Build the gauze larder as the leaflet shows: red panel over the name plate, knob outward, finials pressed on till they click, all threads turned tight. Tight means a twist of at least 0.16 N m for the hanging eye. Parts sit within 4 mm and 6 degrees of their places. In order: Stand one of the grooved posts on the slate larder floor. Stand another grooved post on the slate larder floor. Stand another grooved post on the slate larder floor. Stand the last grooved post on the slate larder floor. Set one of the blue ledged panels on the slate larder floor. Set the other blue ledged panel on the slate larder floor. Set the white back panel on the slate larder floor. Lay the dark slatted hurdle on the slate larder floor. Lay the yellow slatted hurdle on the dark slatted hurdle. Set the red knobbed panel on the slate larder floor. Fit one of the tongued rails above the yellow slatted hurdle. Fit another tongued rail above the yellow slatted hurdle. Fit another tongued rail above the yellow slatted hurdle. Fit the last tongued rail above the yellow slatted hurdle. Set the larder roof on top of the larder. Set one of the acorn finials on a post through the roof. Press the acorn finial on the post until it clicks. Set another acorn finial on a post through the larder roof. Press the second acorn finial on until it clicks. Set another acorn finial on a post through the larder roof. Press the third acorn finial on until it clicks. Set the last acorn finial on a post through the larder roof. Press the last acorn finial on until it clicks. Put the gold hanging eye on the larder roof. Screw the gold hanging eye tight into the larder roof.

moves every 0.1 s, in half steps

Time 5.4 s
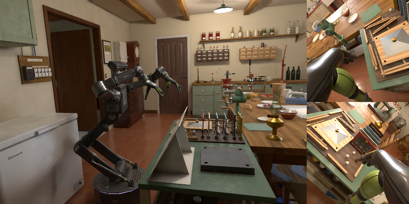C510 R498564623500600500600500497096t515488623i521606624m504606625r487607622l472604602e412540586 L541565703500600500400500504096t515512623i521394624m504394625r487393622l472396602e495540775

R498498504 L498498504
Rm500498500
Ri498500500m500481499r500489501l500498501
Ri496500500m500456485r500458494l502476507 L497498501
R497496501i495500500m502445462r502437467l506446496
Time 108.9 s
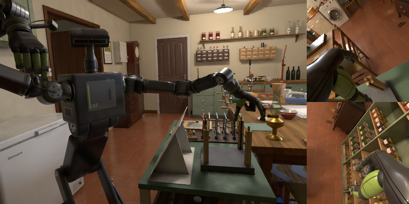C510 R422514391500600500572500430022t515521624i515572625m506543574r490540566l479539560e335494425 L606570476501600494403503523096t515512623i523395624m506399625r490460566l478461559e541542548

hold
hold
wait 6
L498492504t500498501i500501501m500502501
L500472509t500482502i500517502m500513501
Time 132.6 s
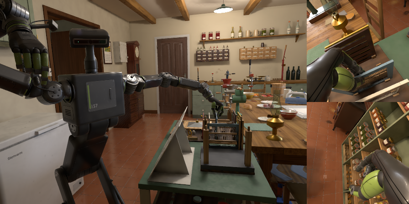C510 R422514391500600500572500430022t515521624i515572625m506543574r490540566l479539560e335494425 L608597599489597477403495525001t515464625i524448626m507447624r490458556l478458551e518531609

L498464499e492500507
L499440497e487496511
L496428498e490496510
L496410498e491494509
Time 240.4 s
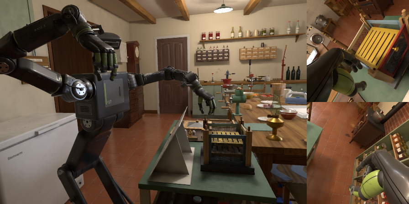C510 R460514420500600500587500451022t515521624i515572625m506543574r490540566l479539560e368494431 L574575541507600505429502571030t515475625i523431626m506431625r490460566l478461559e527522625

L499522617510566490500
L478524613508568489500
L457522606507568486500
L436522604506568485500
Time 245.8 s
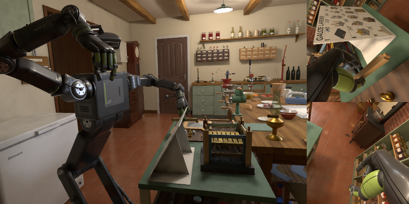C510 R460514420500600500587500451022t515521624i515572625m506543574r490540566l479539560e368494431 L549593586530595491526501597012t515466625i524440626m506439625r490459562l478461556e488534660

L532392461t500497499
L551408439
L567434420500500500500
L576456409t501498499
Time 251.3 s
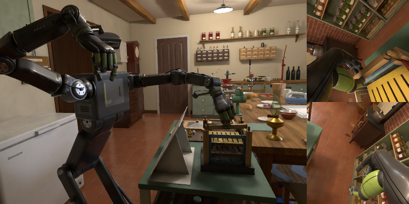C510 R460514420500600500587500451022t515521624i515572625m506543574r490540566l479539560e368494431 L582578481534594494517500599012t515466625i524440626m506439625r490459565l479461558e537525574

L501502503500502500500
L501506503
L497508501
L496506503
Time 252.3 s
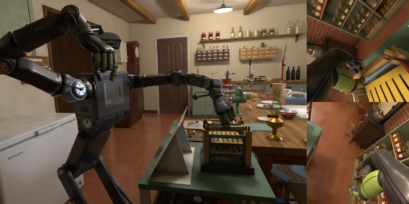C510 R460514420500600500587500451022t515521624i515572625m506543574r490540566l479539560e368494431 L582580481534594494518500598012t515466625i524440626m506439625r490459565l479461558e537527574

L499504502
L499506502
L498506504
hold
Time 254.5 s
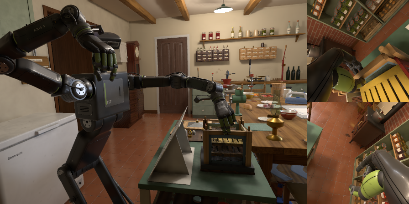C510 R460514420500600500587500451022t515521624i515572625m506543574r490540566l479539560e368494431 L582585481529595493518501598013t515467625i524440626m506439625r490459565l479461558e537531572

Lt500505500i500494500m500494500
Lt500509500i500491500m500492500l500500501
Lm500495500r500500501
hold
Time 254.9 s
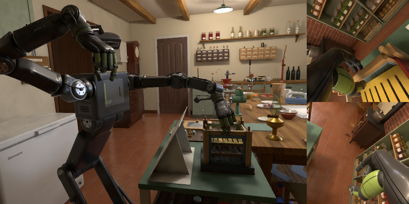C510 R460514420500600500587500451022t515521624i515572625m506543574r490540566l479539560e368494431 L582585481529595493518501598029t515475625i524431626m506431625r490459565l479461559e537531572

Lt500501499i500499499
hold
hold
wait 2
L498470504
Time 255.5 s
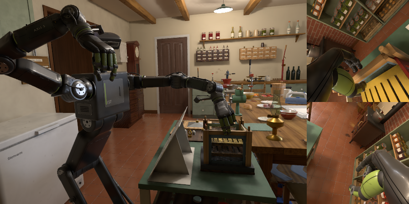C510 R460514420500600500587500451022t515521624i515572625m506543574r490540566l479539560e368494431 L582585481529595493518501598031t515476624i524430625m507430625r490459566l479461559e537531572

L498442504e499466497
L499422502
L498418504
L498400512499496502500
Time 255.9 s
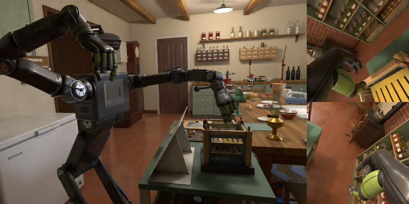C510 R460514420500600500587500451022t515521624i515572625m506543574r490540566l479539560e368495432 L582569481529595493518502598031t515476624i524430625m506430625r490459566l479461559e536523573

L498400529500492504500
L498442567501482507500e502460560
L497498605501474512500e504476599
L497532625501470514500
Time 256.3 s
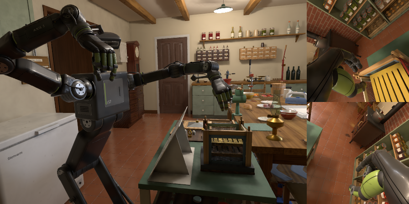C510 R460514420500600500587500451022t515521624i515572625m506543574r490540566l479539560e368494431 L581561498524597497503502600031t515476624i524430625m506430625r490459566l479461559e536515586

L495544624501470514500
L494544619500468513500
L493546616500468513500
L492546618500470513500e471512598
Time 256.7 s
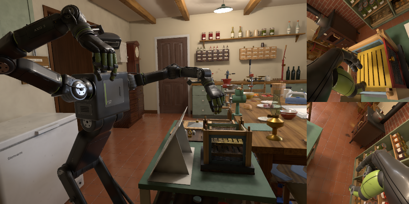C510 R460514420500600500587500451022t515521624i515572625m506543574r490540566l479539560e368494431 L580571523514599502480501598031t515476624i524430625m506430625r490459566l479461559e533518609

L489546619497470514500
L485546619497468514500
L479548620497468514500
L474546617495468513500
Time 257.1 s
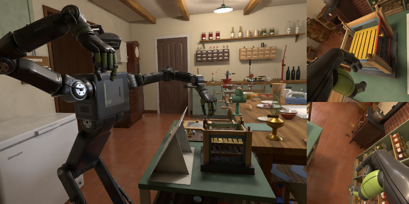C510 R460514420500600500587500451022t515521624i515572625m506543574r490540566l479539560e368495431 L576581549504600501458501591031t515476624i524430625m506430625r490459566l479461559e524523630

L469546615496468512500
L462546611494468511500
L458546609493468512500
L452546608492470511500
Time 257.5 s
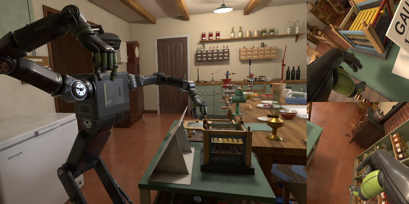C510 R460514420500600500587500451022t515521624i515572625m506543574r490540566l479539560e368494431 L568591572496600496437501578031t515476624i524430625m506430625r490459566l479461559e509531648

L447548608492470511500
L442546605493468510500
L438546603493468510500e392530547
L433546600491470509500e385532538
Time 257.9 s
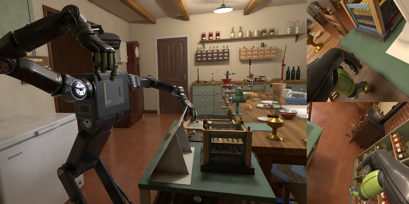C510 R460514420500600500587500451022t515521624i515572625m506543574r490540566l479539560e368494431 L555602595491599487421500561031t515476624i524430625m506430625r490459566l479461559e486537661

L432546598489470508500e383526528
L431546597489470508500e383518520
L433544596489470508500e389516509
L436542591490470506500e396518499
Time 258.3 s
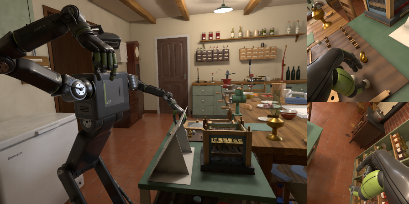C510 R460514420500600500587500451022t515521624i515572625m506543574r490540566l479539560e368494431 L541612615490597477409500541031t515476624i524430625m506430625r490459566l479461559e461542665

L443540583490474506500e411518493
L455532564493480505500e432516491
L469522545496486503500e453516491
L484510521e476510494
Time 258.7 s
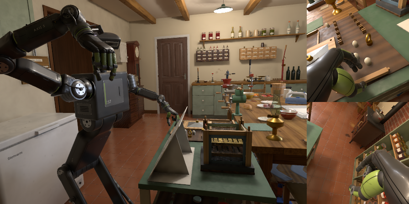C510 R460514421501600500587499451022t515521624i515572625m506543574r490540566l479539560e368494431 L532618628491595471404500529031t515476624i524430625m506430625r490459566l479461559e445546663

L496502507499498502500e494502499
hold
hold
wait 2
L502500496
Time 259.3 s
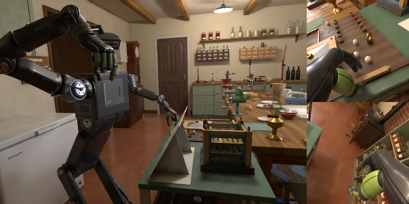C510 R460514420500600500587500451022t515521624i515572625m506543574r490540566l479539560e368494431 L532618628491595470404499528031t515476624i524430625m506430625r490459566l479461559e444546663

L503500495
hold
hold
hold
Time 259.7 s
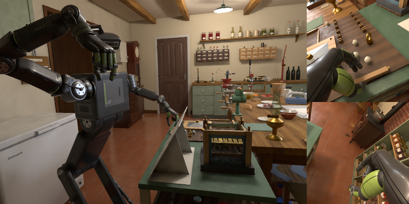C510 R460514420500600500587500451022t515521624i515572625m506543574r490540566l479539560e368494431 L532618628490595470404499528031t515476624i524430625m506430625r490459566l479461559e445546663

L504522500501500498500
L508542502
L506548501501500498500
L504540500
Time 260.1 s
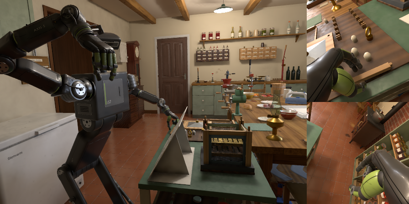C510 R460514420500600500587500451022t515521624i515572625m506543574r490540566l479539560e368494431 L533626628492595471404500528031t515476624i524430625m506430625r490459566l479461559e447549663

L501524498
hold
hold
hold
Lt500490500i500510500m500510500
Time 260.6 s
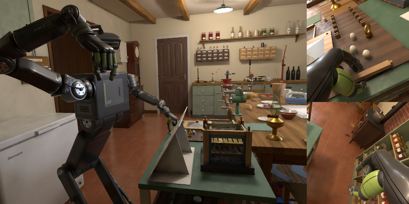C510 R460514420500600500587500451022t515521624i515572625m506543574r490540566l479539560e368494431 L533628628492595471404500528031t515476624i524430625m506430625r490459566l479461559e448550663

Lt501493499i500502500m500503499r500500499
Lt500498500i500502500m500503500r499500500
Lt500498500i500504500m500504500
Li500504501m500504501r500500501
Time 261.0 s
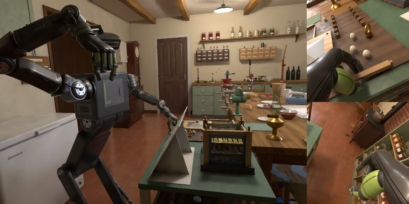C510 R460514420500600500587500451022t515521624i515572625m506543574r490540566l479539560e368494431 L533628628492595471404500528020t515470624i524435625m507436625r490459566l479461559e448550663

Li500504500m500504500
Lt500498500m500501500
Lt501489497i499507498m499506498r500500498l500500499
Lt502482494i498509497m499509496r500500497l501500497
